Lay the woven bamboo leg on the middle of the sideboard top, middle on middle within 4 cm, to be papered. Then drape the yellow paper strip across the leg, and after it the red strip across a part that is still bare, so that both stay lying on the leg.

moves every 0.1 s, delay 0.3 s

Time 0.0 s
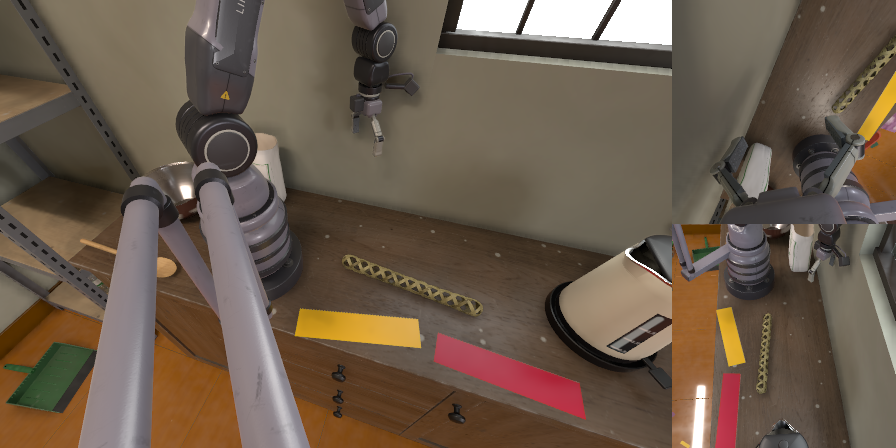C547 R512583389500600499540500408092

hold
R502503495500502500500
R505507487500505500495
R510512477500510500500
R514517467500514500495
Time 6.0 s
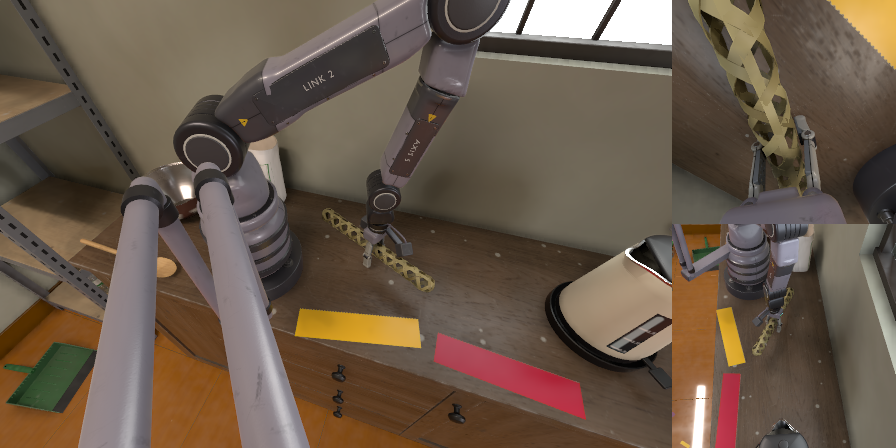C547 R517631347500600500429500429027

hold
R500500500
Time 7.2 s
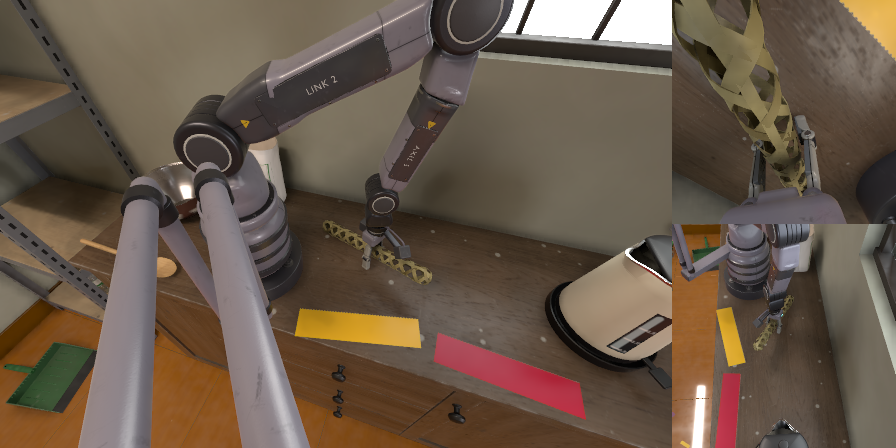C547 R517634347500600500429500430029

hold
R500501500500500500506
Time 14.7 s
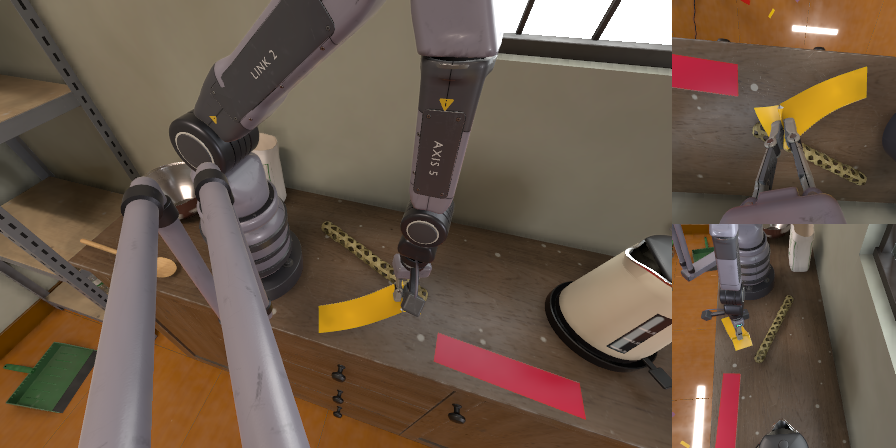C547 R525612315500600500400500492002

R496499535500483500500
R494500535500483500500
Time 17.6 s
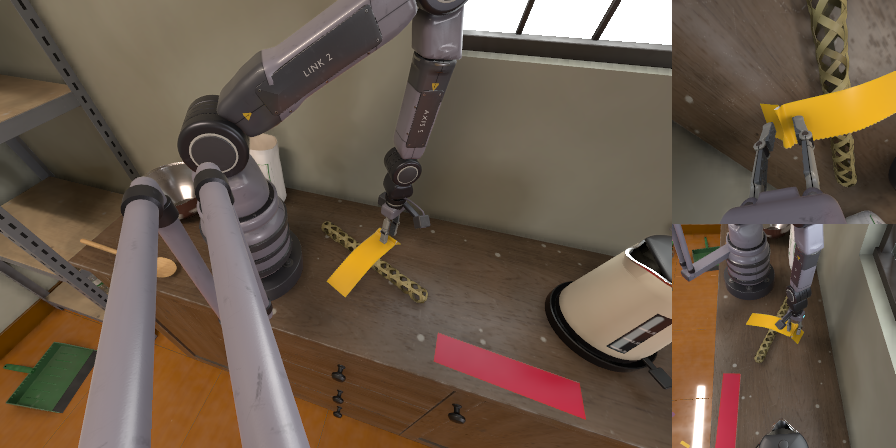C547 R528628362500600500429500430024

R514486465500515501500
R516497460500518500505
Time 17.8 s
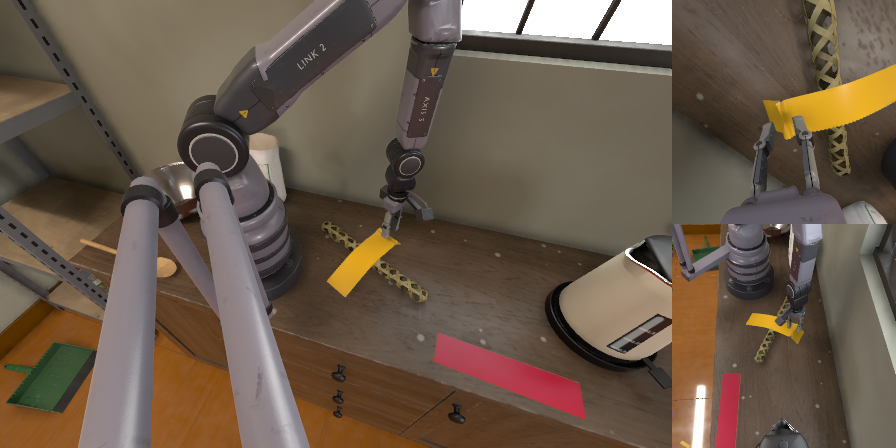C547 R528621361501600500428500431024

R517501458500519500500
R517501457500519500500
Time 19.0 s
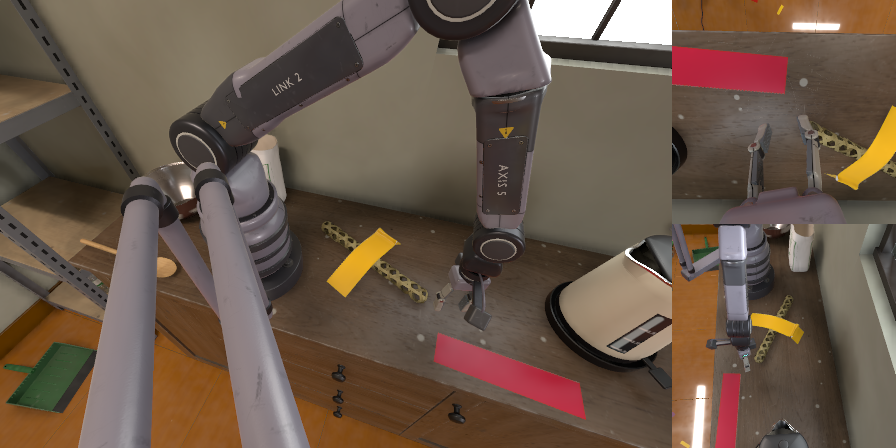C547 R550618308500600500400500506035

R507533484499513500500
R503530491499509500500
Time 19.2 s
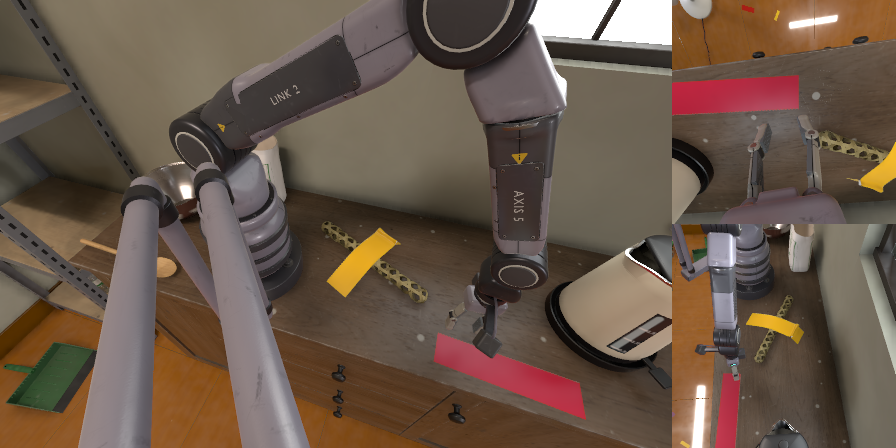C547 R553620300500600500402500519035

R501519496500505500500
R501508499
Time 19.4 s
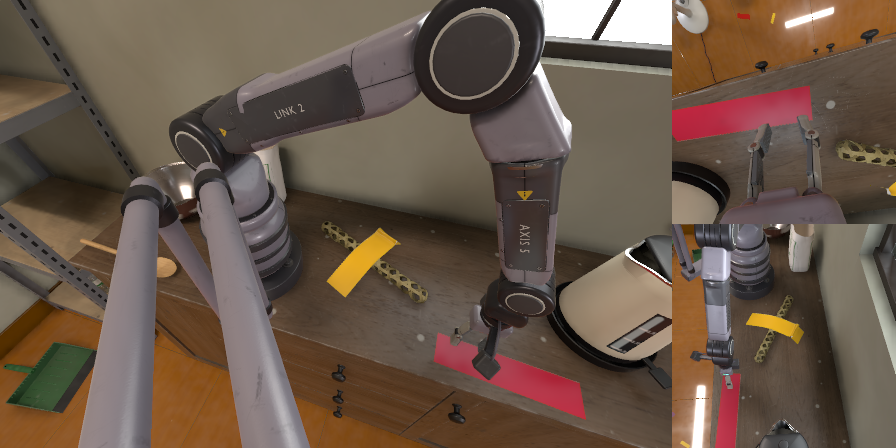C547 R555627295500600501405500531035

R501503500
R500501500
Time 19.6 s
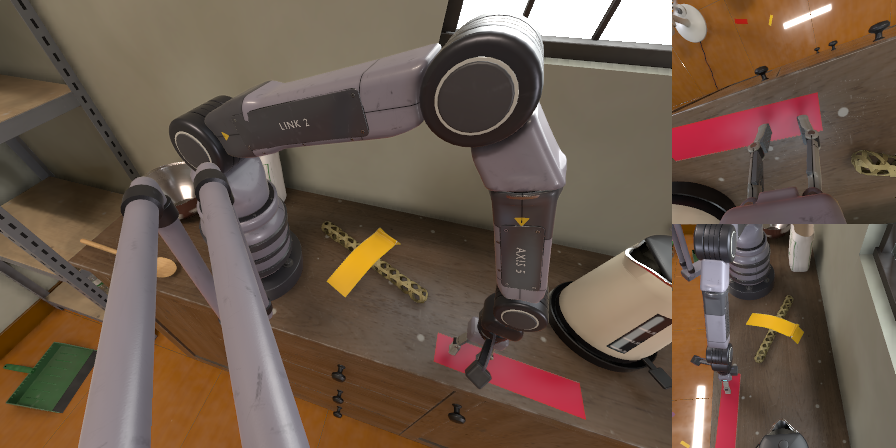C547 R555633294500600500407500536035

hold
hold
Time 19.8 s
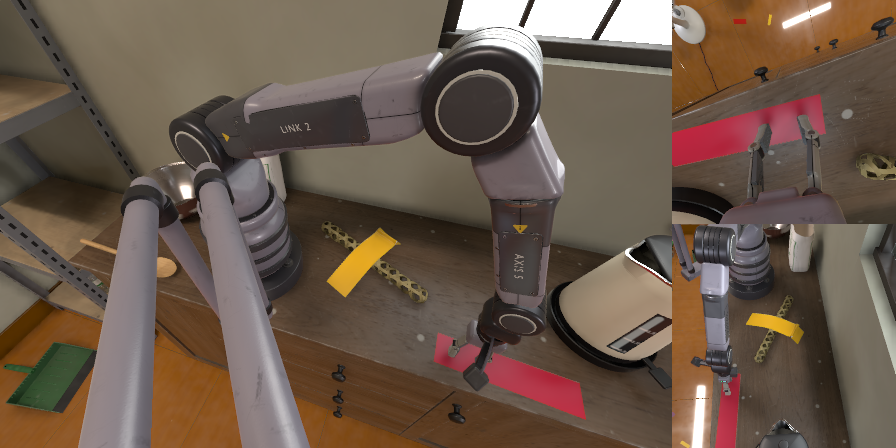C547 R556634293500600500407500537035

hold
R500502500
R501504501
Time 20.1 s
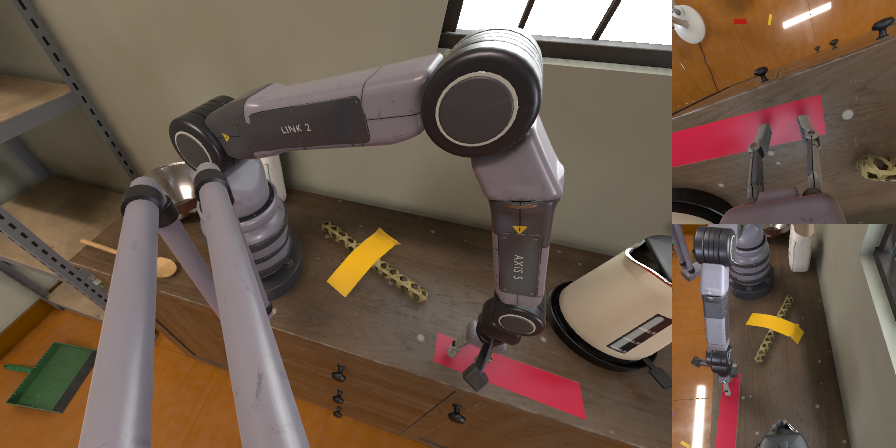C547 R556634293500600500407500537035

R501506501
R500505501
hold
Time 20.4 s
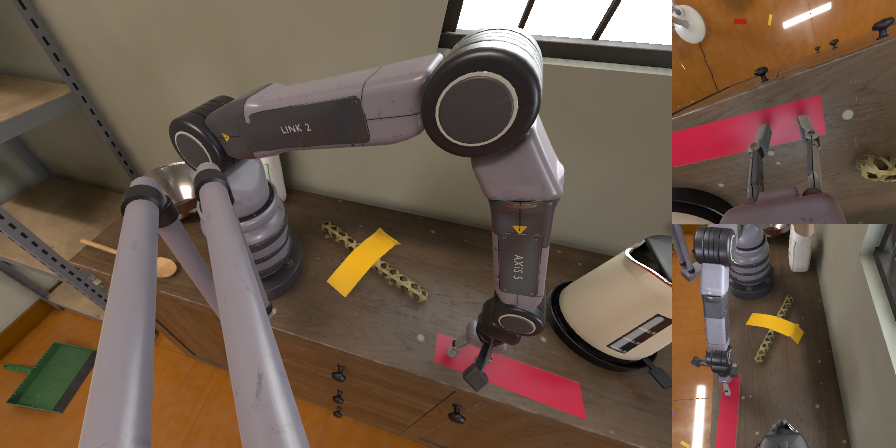C547 R556634293500600500407500537035

hold
hold
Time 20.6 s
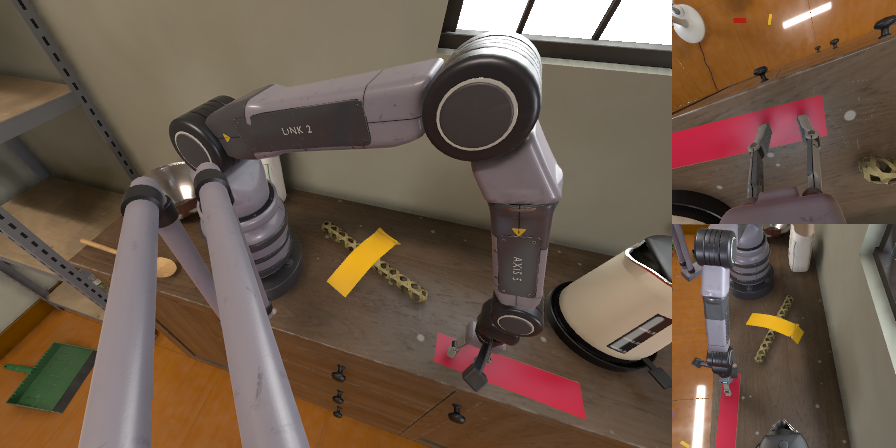C547 R556636294500600500407500537035

R500503501500500501490
R500504501500500501490
R499504501501500500490
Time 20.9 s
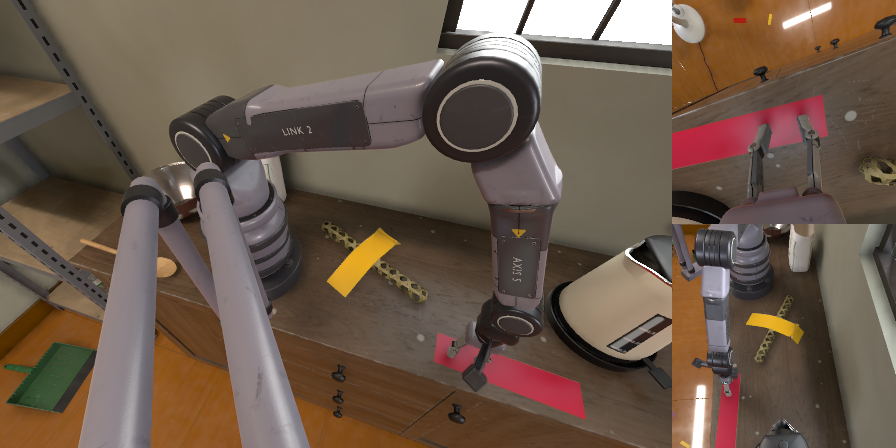C547 R556636294500600500407500537035

R498504501501500500490
R498504501500500501490
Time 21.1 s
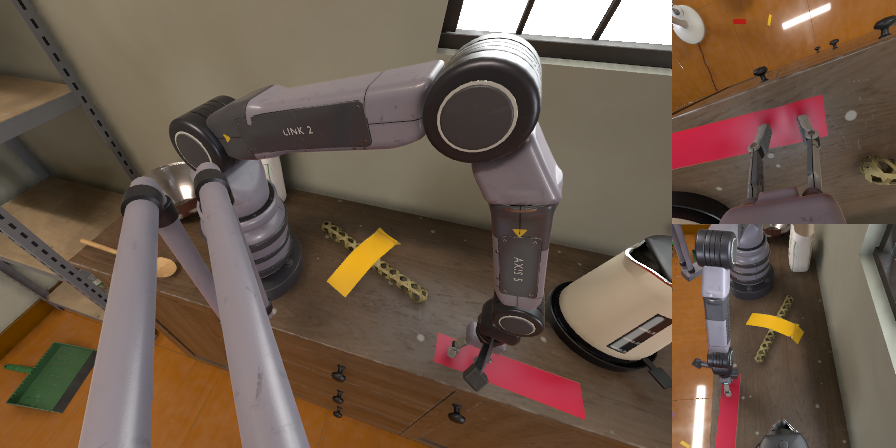C547 R556636294499600500407499537034

R498504501500500501490
R499503500500500500491
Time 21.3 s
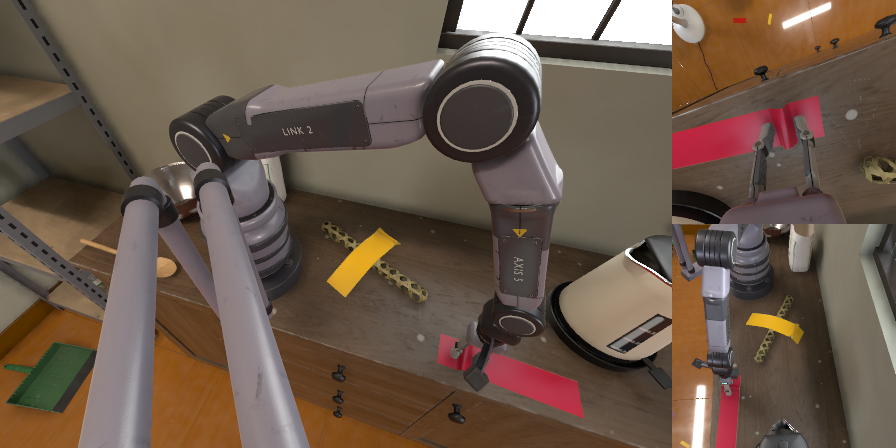C547 R556636294500600500407500537025

R498502500501500500493
R498499501501500501495
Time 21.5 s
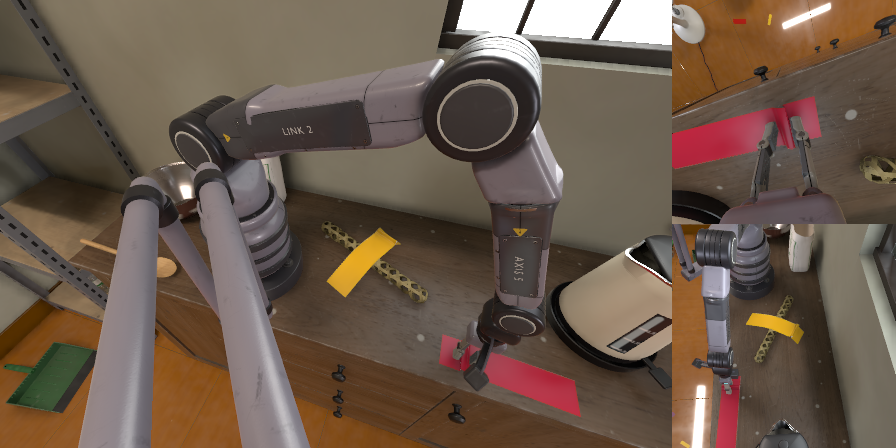C547 R556635294499600500407500537015

R499494500500500501495
R500486500
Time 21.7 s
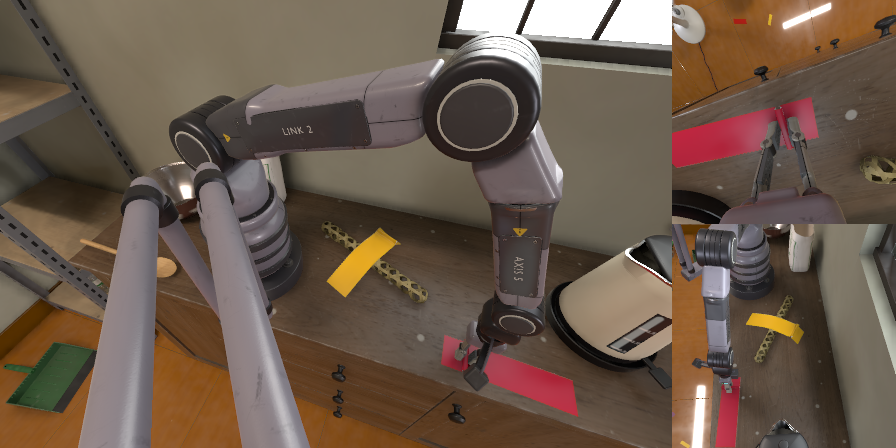C547 R556635294500600500407500537010

R500478500500500499500
R500473500
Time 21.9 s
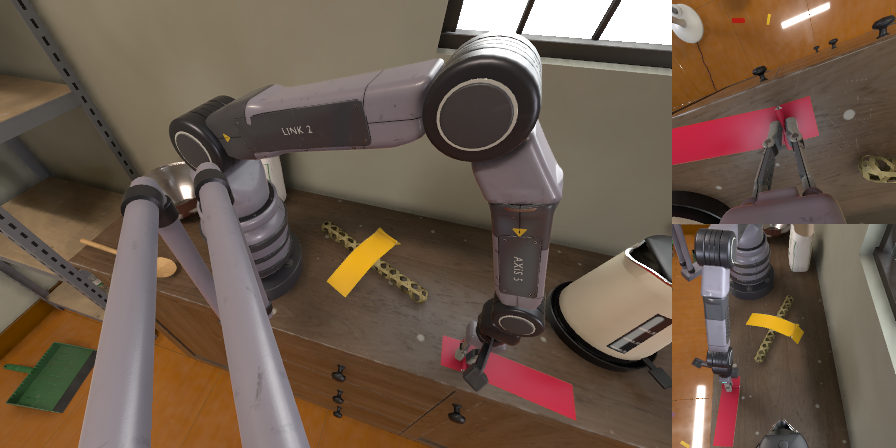C547 R556635294499600501407499537003

R500476500
R500483500
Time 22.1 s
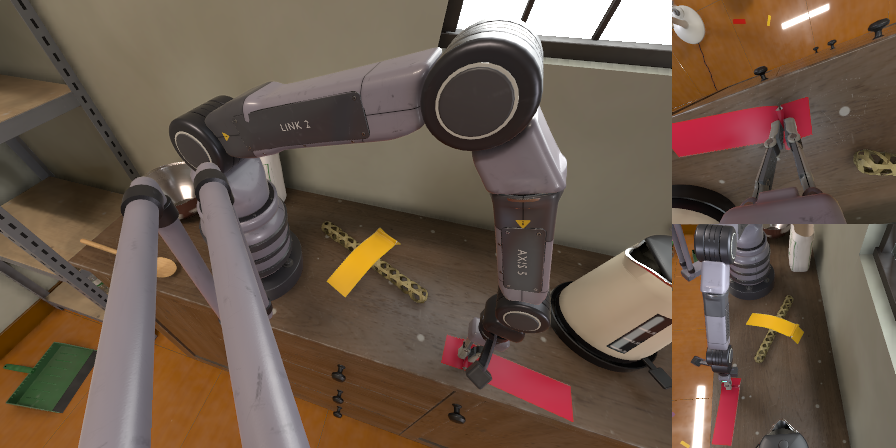C547 R556631294499600500407499536003

R500491500
hold
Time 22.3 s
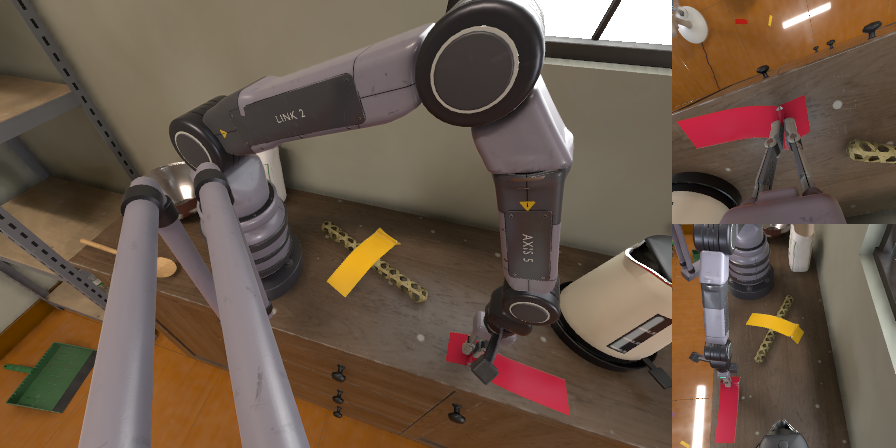C547 R556625294500600500407500537002

hold
hold
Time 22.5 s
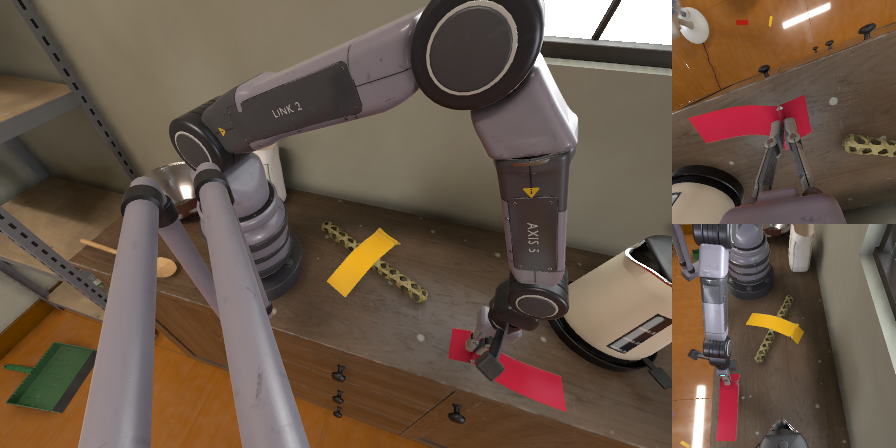C547 R556622294500600500407500537002

hold
R495494504500496500500
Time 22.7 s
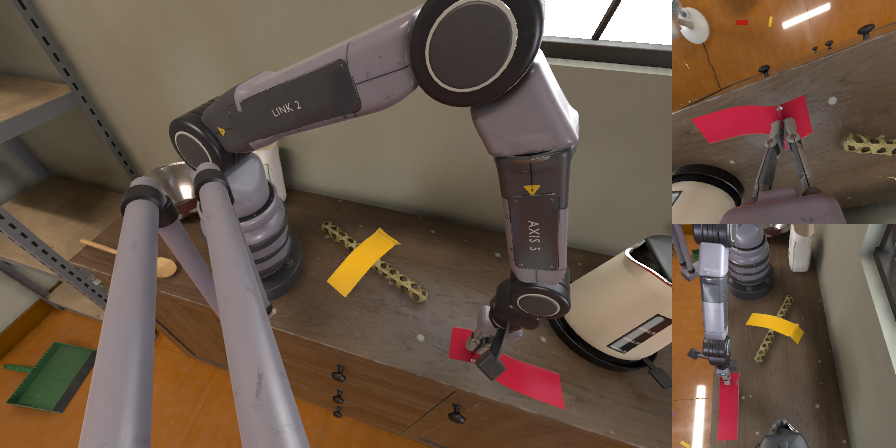C547 R556622294500600500407500537002

R489486508500492500500
R484478512499487500500
R480474515499483500500
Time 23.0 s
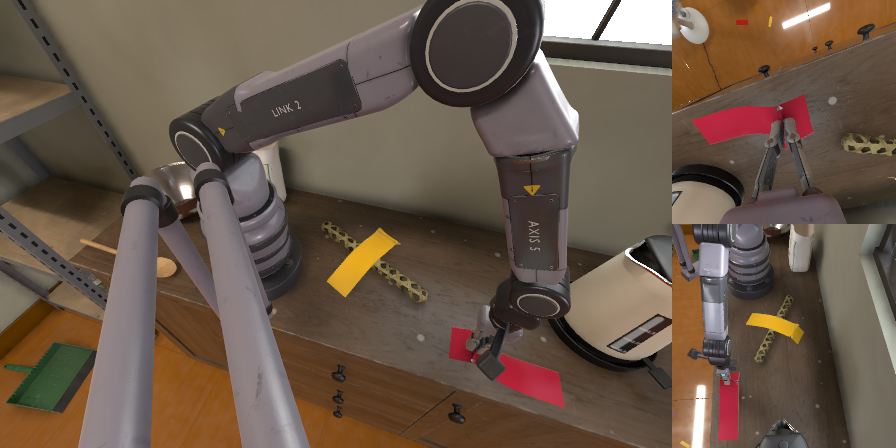C547 R556622294500600500407500537002

R478474517500482500500
R478478518501482500500
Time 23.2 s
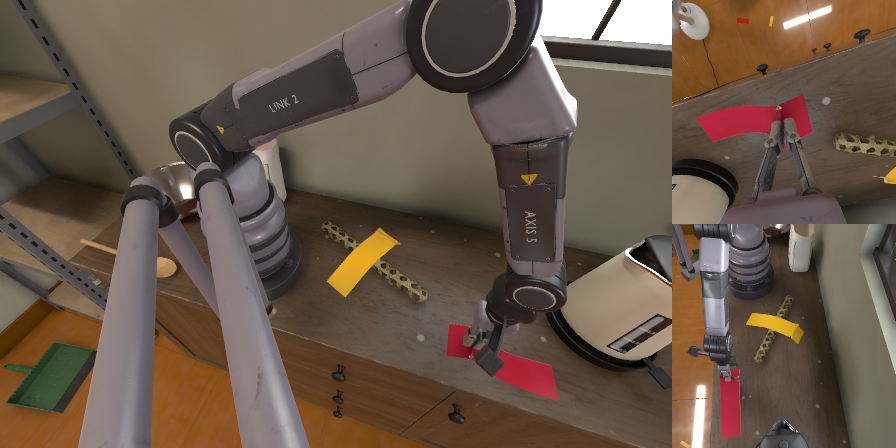C547 R553619295500600500405500531002

R479485519500481500500
R480492519500481500500
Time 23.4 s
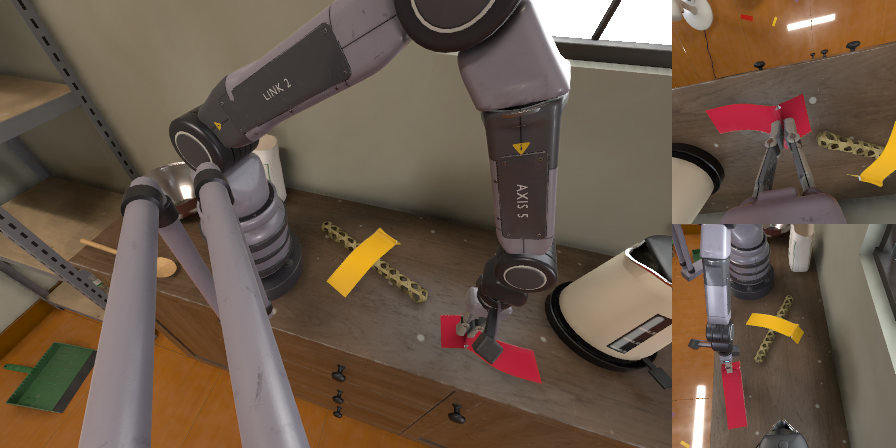C547 R549613299500600499402500519002

R481497519500481500500
R483500519500482500500
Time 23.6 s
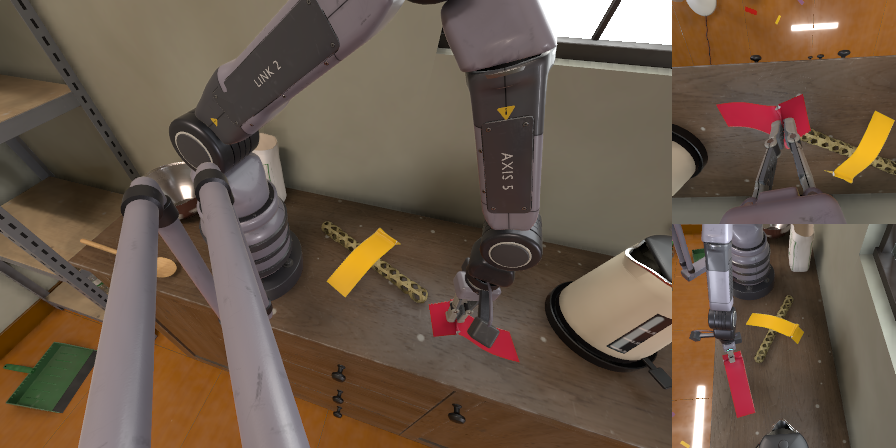C547 R544608303500600500400500505002

R484500521500482500500
R485500521500481501500
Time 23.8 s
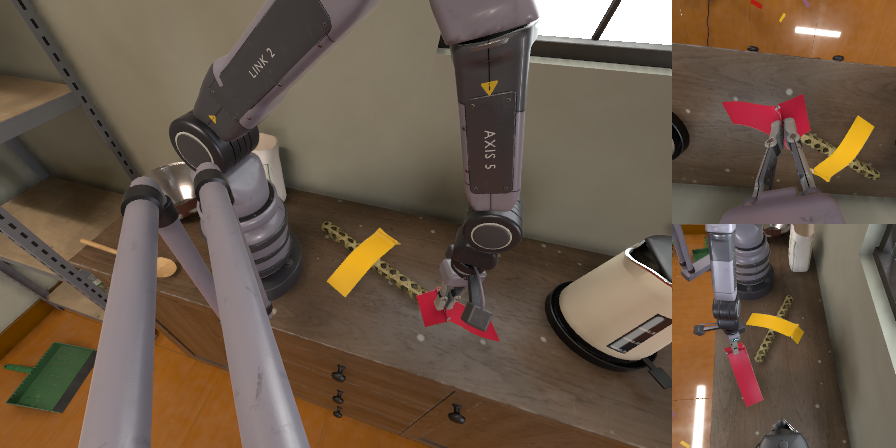C547 R540606307500600500400500490002

R487500522500481501500
R489500523500482500500
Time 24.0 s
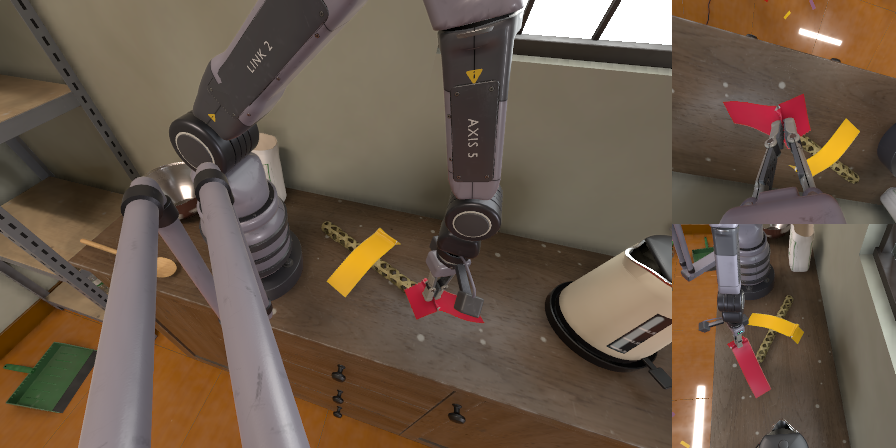C547 R536606311500600500403500476002

R490501523500482500500
R489505520500482500500
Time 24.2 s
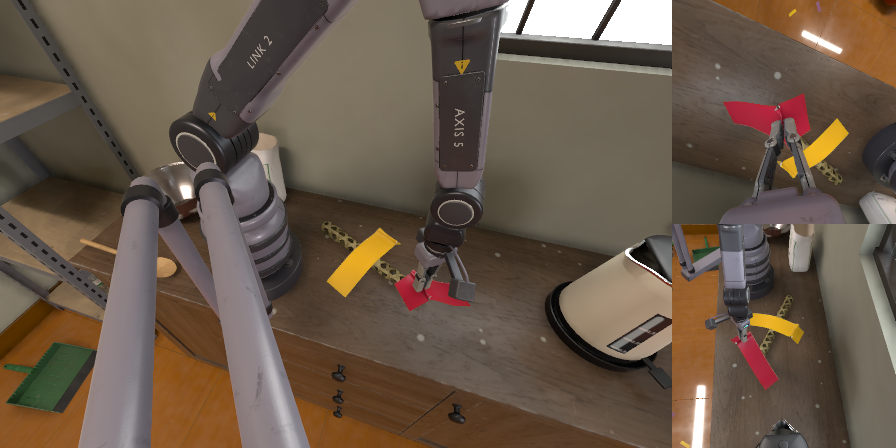C547 R532606316500600500407500462002

R484516507500486500500
R480528493500491500500
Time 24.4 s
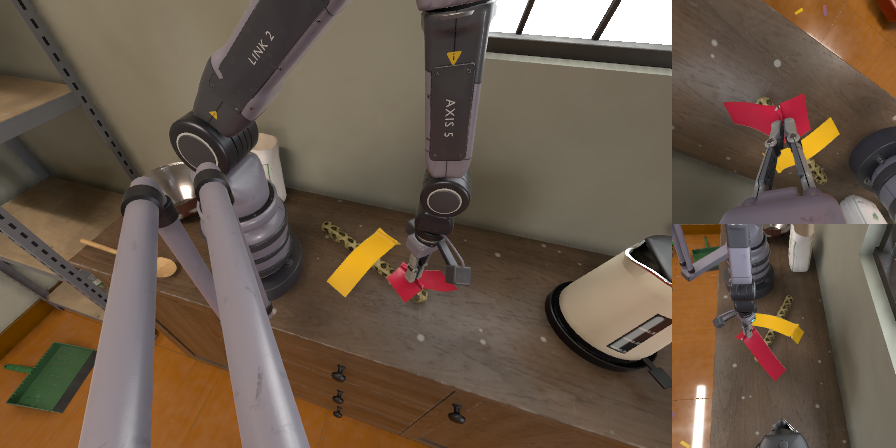C547 R530606321500600500413500450002

R483533487500495500500
R487533488500497500500
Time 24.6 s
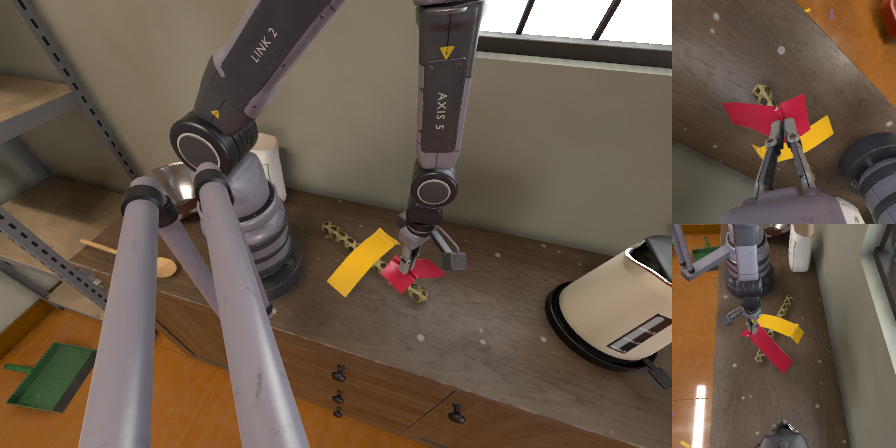C547 R528607326500600500421500438002

R491531491
R494527494
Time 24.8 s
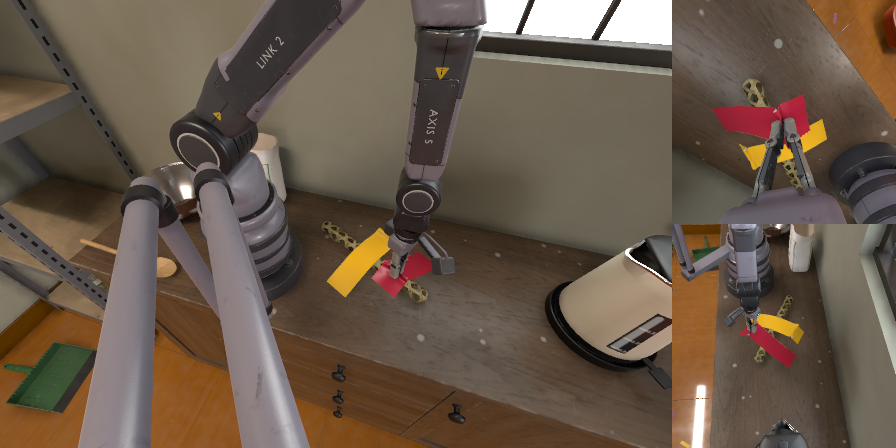C547 R523613324500600500426500433002

R497517497
R498508498
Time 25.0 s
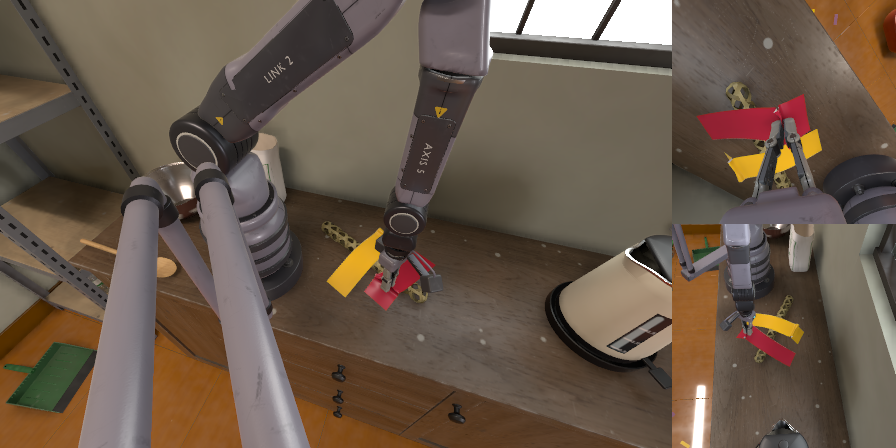C547 R520620322500600500428500431002

R499503499
R500501500
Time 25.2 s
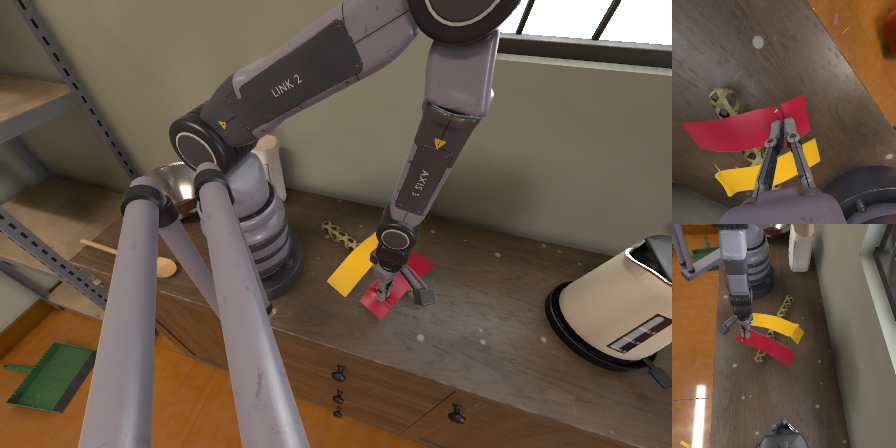C547 R519626320500600500428500431002

hold
hold
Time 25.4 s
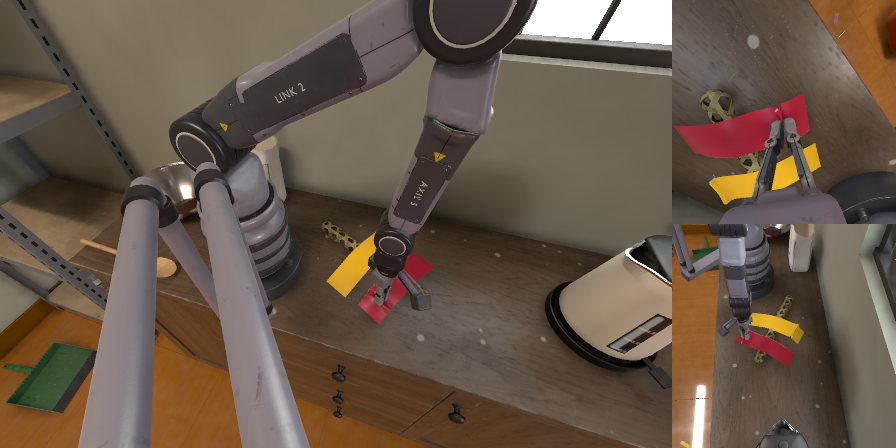C547 R518628320500600500428500431002

hold
R500500500500500500522
hold
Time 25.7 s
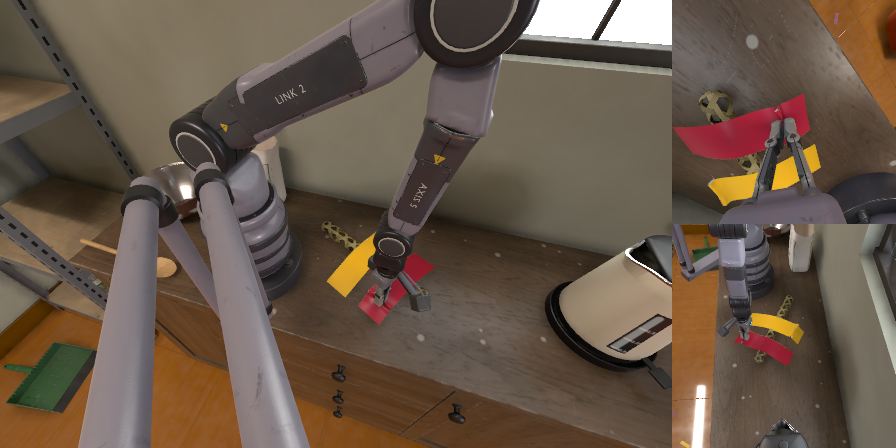C547 R518628320500600500428500431002

hold
hold
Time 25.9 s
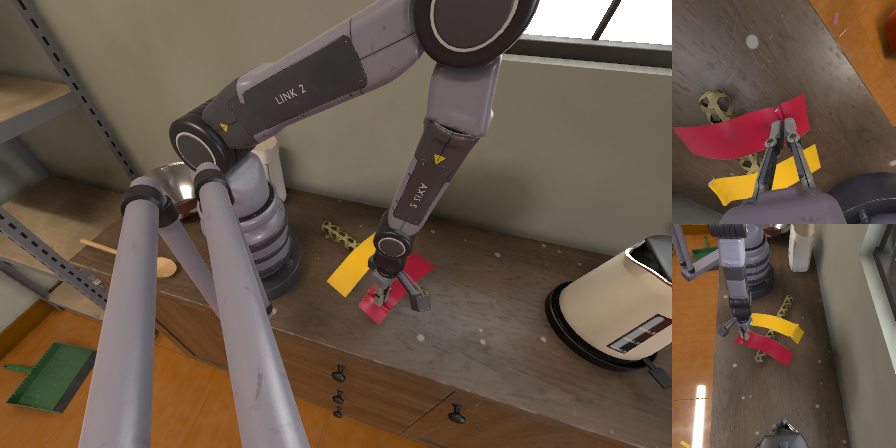C547 R518628320500600500428500431002

hold
hold
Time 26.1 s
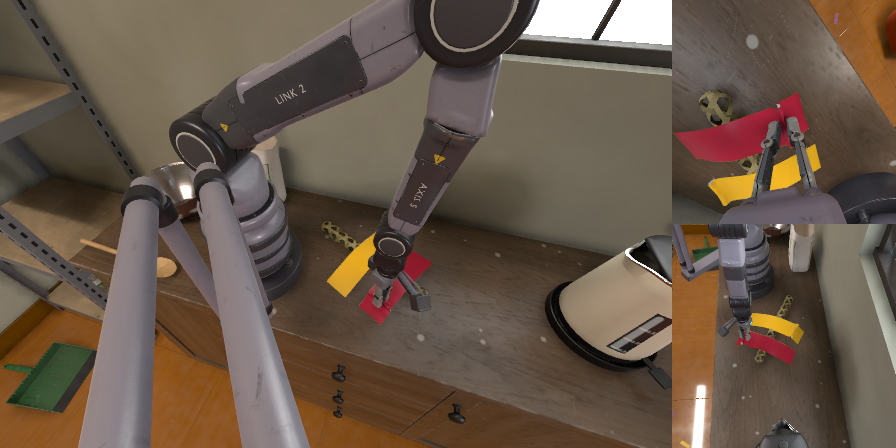C547 R519628320500600500428500431013

hold
hold
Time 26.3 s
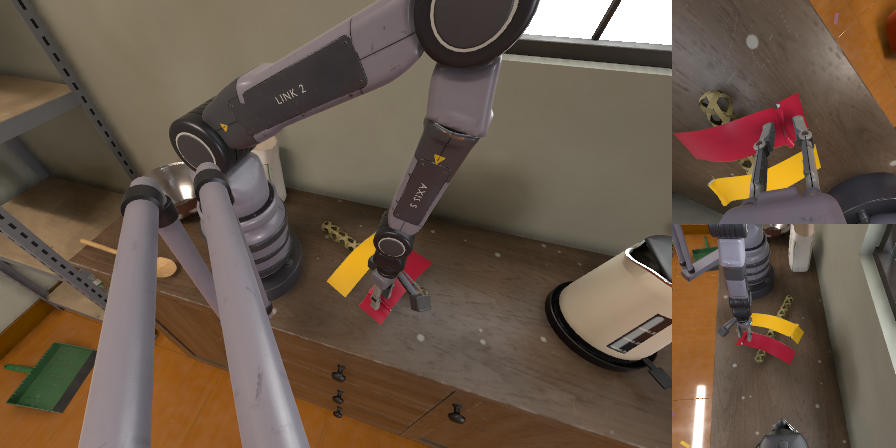C547 R518628320500600500428500431024

R500491500500500500507
R500480500500500500522
R503469500
R506461500500500500533
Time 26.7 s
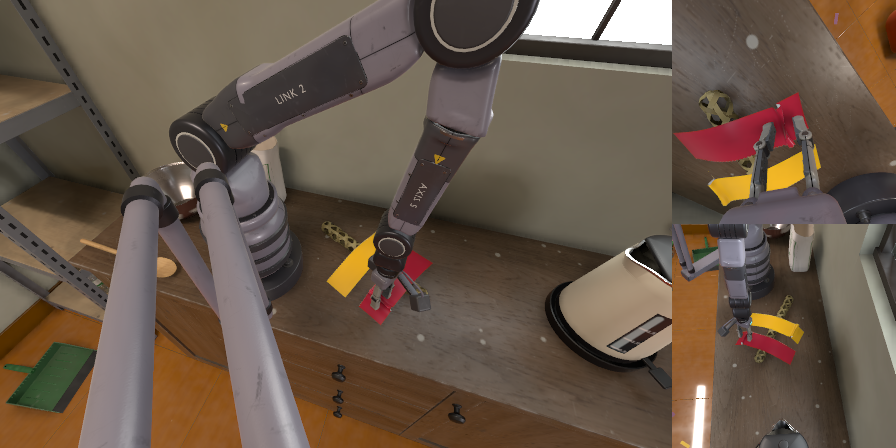C547 R518628320500600500428500431024

R510458501
R513459501500500500525
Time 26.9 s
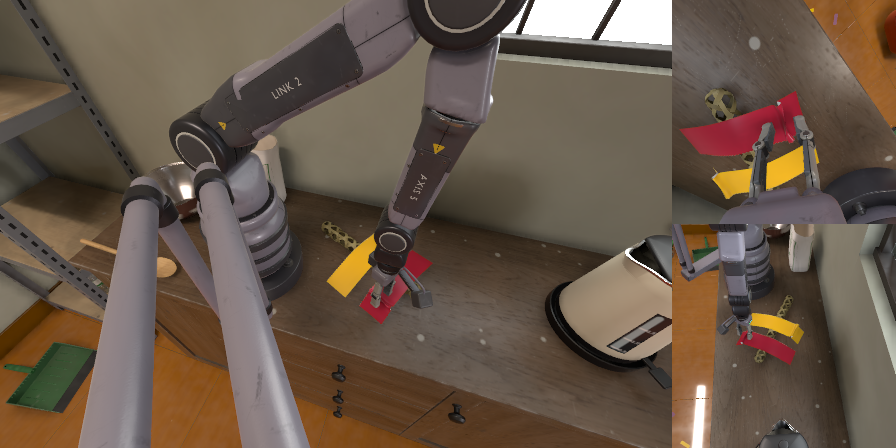C547 R518624320500600500428500431029

R512468501
R508478501
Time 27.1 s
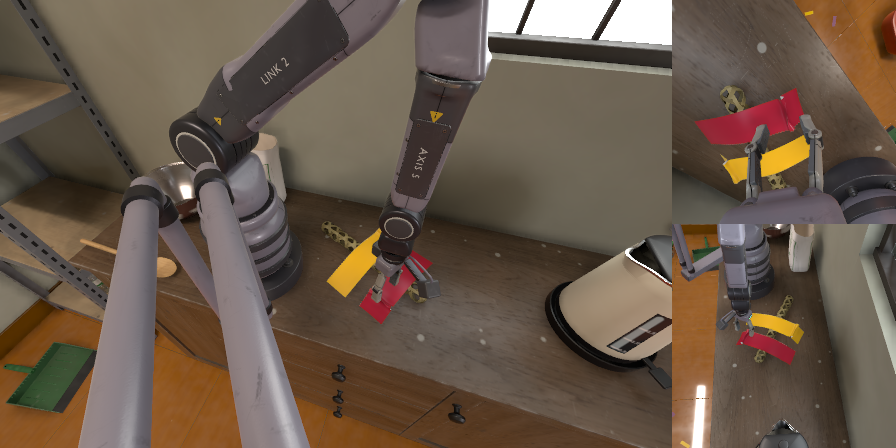C547 R520616320500600500428500431045

R504489500
hold
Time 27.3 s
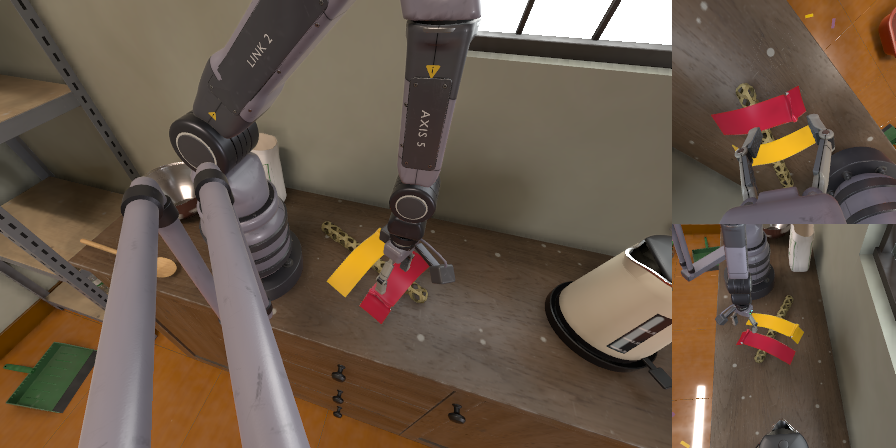C547 R523607320500600500428500431063

R500500500
hold
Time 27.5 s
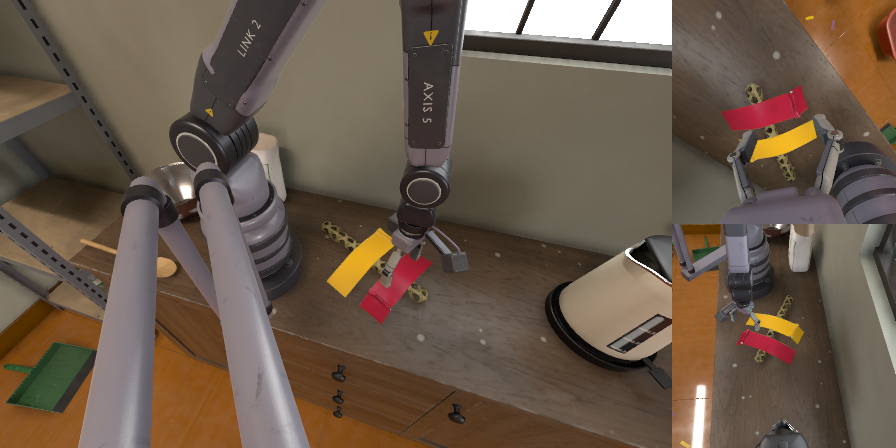C547 R524602320500600500428500431070

hold
hold
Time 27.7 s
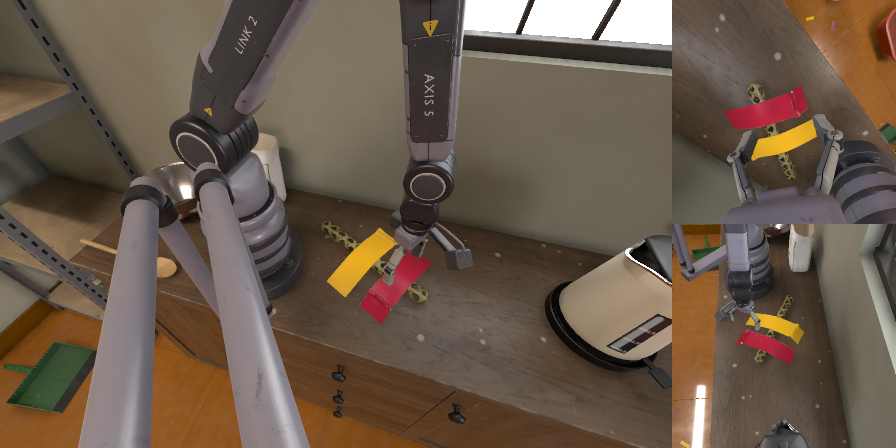C547 R525601320500600500428500431070

hold
hold
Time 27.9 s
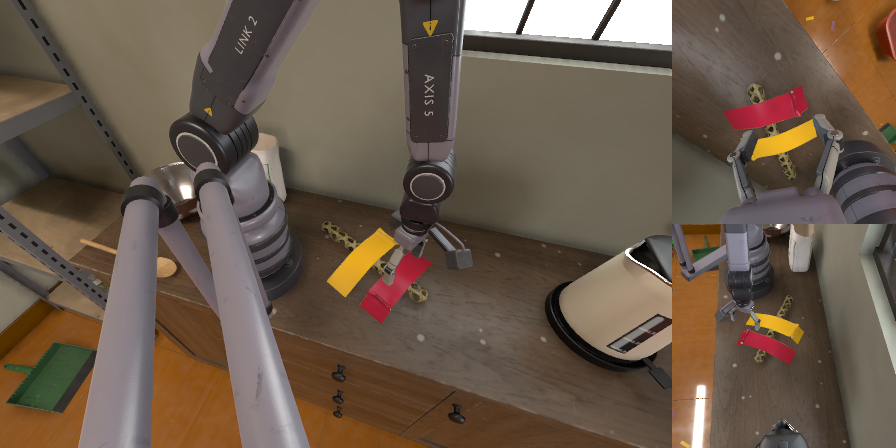C547 R525601320500600500428500431070

hold
hold
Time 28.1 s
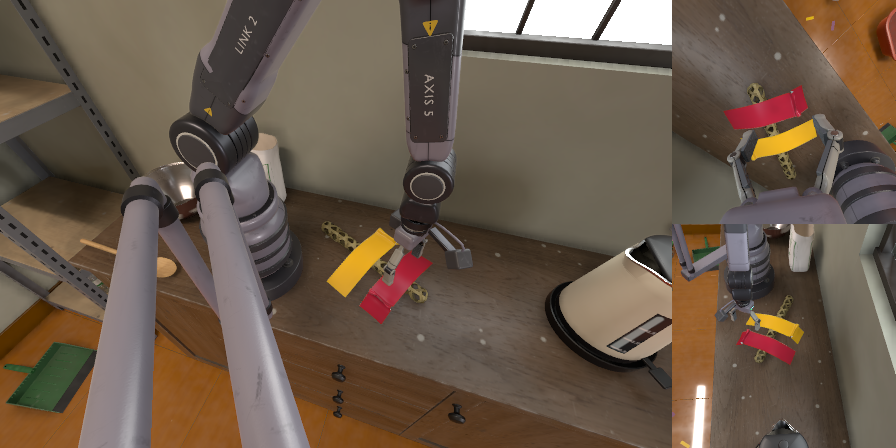C547 R525601320500600500428500431070

hold
hold
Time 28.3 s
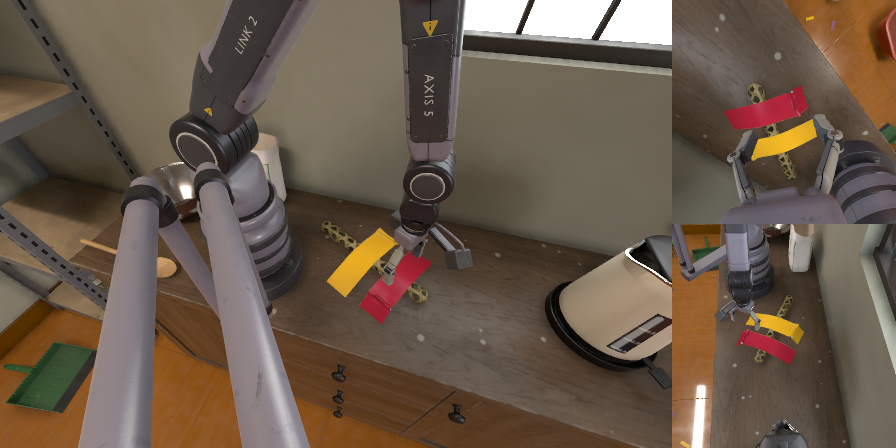C547 R525601320500600500428500431070

done
